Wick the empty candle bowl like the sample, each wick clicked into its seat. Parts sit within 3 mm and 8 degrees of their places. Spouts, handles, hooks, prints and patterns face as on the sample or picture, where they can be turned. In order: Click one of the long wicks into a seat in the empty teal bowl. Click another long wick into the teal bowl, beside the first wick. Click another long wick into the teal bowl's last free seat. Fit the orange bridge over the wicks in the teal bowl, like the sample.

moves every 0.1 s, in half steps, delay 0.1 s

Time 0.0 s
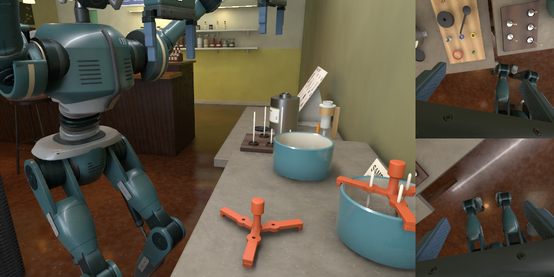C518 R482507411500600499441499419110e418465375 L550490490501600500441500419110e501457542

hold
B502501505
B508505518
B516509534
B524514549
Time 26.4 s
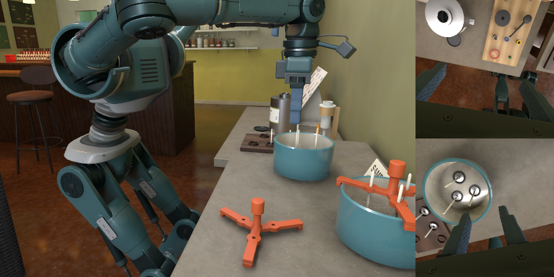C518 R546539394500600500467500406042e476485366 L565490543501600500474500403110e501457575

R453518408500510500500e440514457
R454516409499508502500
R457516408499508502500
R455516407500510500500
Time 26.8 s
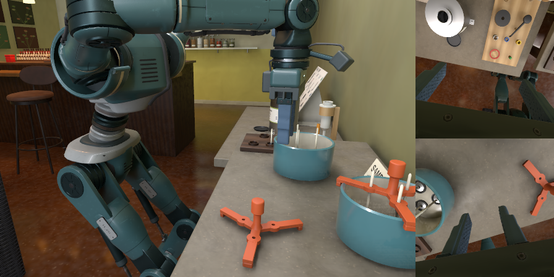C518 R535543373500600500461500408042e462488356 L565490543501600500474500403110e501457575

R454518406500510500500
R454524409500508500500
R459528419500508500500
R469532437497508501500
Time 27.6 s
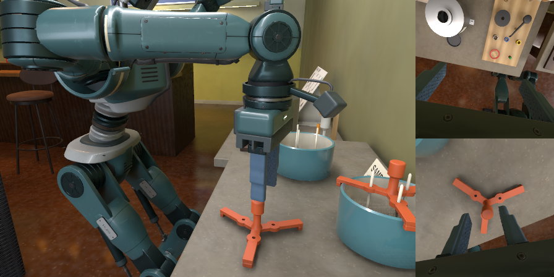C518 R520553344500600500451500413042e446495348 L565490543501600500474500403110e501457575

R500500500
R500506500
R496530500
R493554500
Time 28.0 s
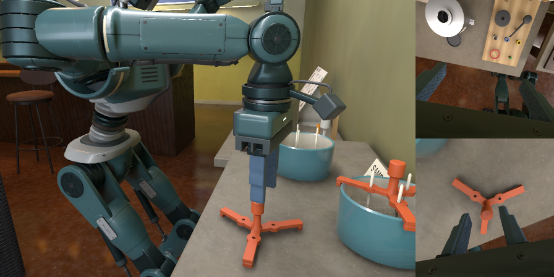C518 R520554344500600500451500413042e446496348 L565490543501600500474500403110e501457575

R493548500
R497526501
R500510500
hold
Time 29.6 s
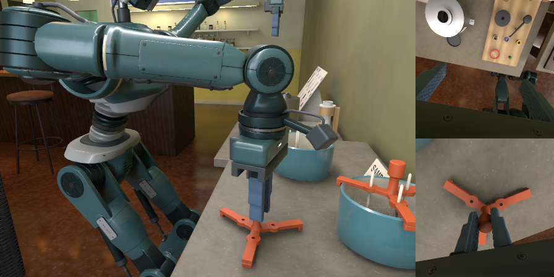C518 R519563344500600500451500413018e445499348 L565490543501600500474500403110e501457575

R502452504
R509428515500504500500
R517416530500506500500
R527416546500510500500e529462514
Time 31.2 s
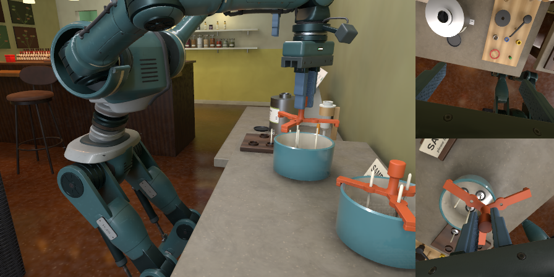C518 R552532398500600499421499439018e480481371 L565490543501600500474500403110e501457575

R525510542500508500500
R513508520
R504504505501502498500
hold
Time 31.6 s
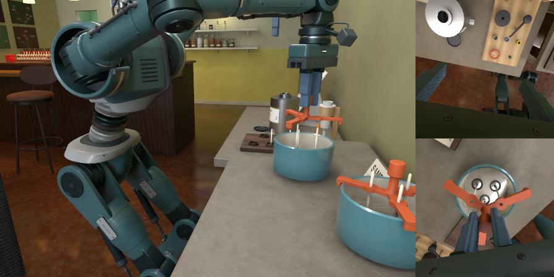C518 R557533406500600499418500443018e487482379 L565490543501600500474500403110e501457575

hold
hold
hold
R499512497500498500500
R498524496
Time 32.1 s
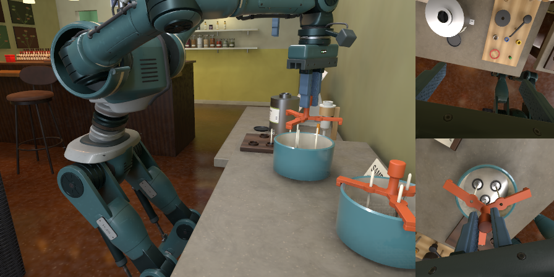C518 R557533406501600500418500443018e487482379 L565490543501600500474500403110e501457575

R499528497
R501524498
R500522500
R500524500e503506499
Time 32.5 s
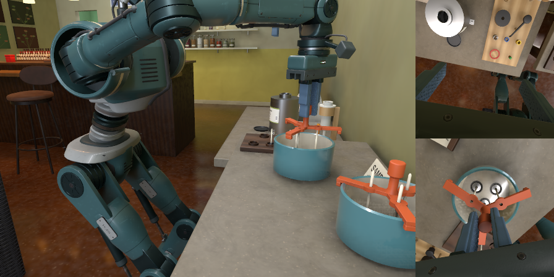C518 R557539405500600500418500443018e487484378 L565490543501600500474500403110e501457575

R500526500e503506499
R500526500e503506499
R500524500
R500518500
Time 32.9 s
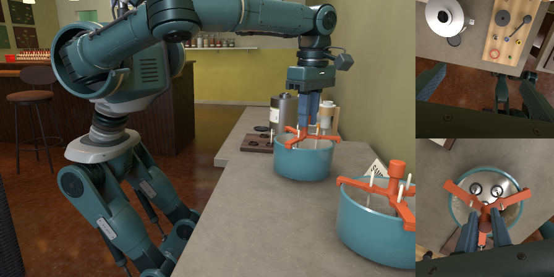C518 R557545405500600500418500442018e487486377 L565490543501600500474500403110e501457575

R500510500
hold
hold
R500504500502500501510
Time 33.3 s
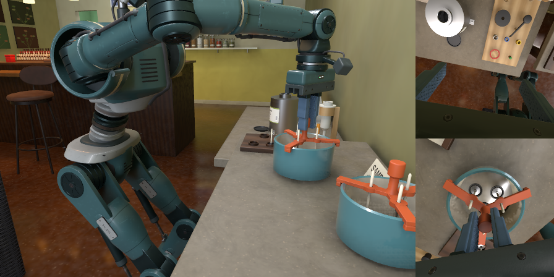C518 R557546405501600500418500442018e487486377 L565490543501600500474500403110e501457575

hold
hold
hold
R500496500500500500513
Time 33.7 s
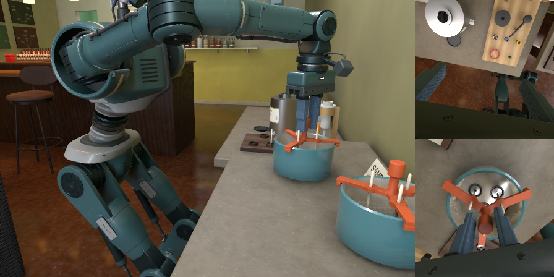C518 R557547405500600500418500442028e487487377 L565490543501600500474500403110e501457575

R500484500
R497468501
R493444503
R490430505
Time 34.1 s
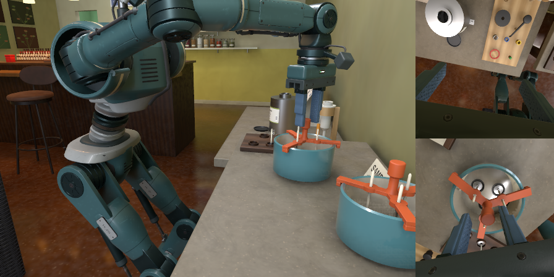C518 R556542406500600500418500442041e487485377 L565490543501600500474500403110e501457575

R482426510
R477430514
R474450514
R478470512
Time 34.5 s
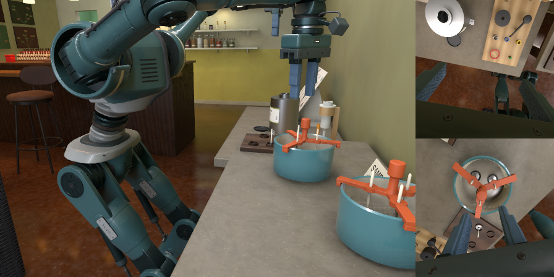C518 R553528408500600500418500443041e484479378 L565490543501600500474500403110e501457575

R488488507
R496496502
hold
hold
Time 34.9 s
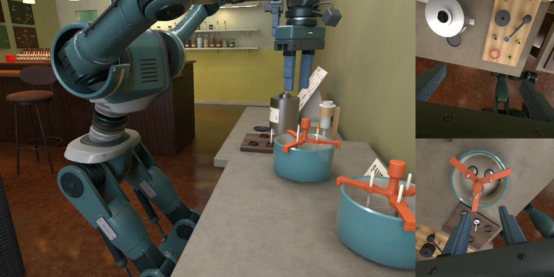C518 R550524409500600500418500443041e483477377 L565490543501600500474500403110e501457575

hold
hold
hold
hold
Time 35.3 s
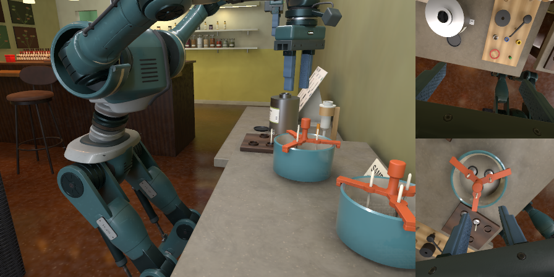C518 R550524409500600500418500443041e483477377 L565490543501600500474500403110e501457575

hold
hold
hold
hold
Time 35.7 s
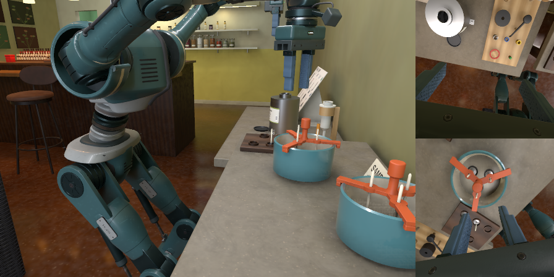C518 R550524409500600500418500443041e483477377 L565490543501600500474500403110e501457575

done
